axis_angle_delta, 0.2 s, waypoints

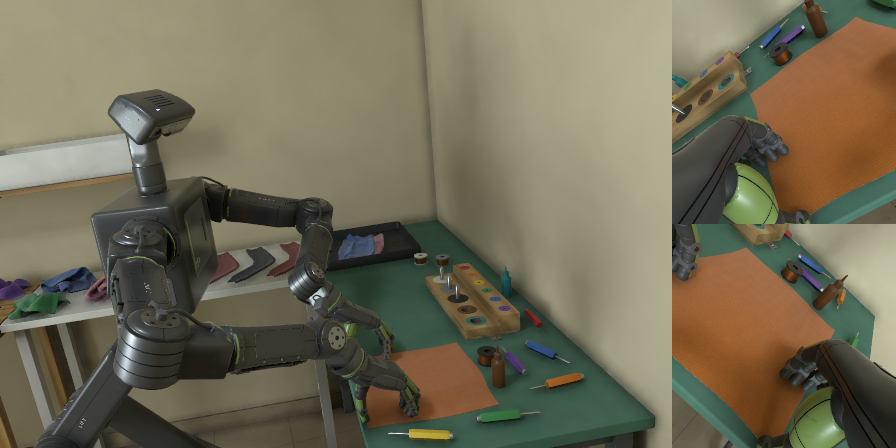R 464 -289 16, -1 6 -100, 95 31 1, 63, tips 16 7 124, 21 86 125, 4 86 125, -12 86 122, -27 88 109. L 445 -93 17, 3 -8 -100, -99 -11 -2, 62, tips 15 -9 124, 21 -85 125, 4 -86 125, -13 -86 122, -27 -88 109. Base. Camera 445 -1203 663, -3 96 -29, 99 -1 -12

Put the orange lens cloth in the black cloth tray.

right position: -0.1 0.0 -0.5; rotation: -0.08 -0.12 -0.99 0.9; gripper: 6.4; thumb: 0.0 -0.1 0.0; index: 0.0 -0.1 0.0; middle: 0.0 -0.1 0.0; ring: 0.0 0.0 0.0; little: 0.0 0.0 0.0
left position: 0.0 -0.1 -0.6; rotation: -0.27 0.94 -0.19 0.5; gripper: 6.1; thumb: 0.0 0.0 0.0; index: 0.0 0.1 0.0; middle: 0.0 0.0 0.0; ring: 0.0 0.0 0.0
base: 0.0 0.0 0.0
